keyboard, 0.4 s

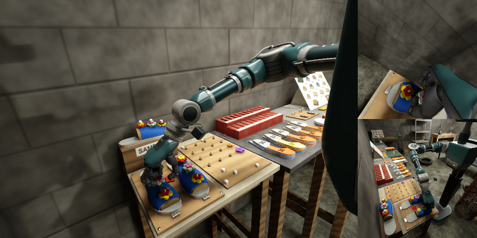R -82 328 399, 0 100 0, -91 0 -41, 19, tips 17 23 107, 17 70 108, 7 44 70, -10 42 61, -22 40 56. Base. Camera 419, -3 32 95, 99 10 0

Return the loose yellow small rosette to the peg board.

> a17 r19 w32 e14 z2 middle 0 0 3 ring 0 0 2 little 0 0 2
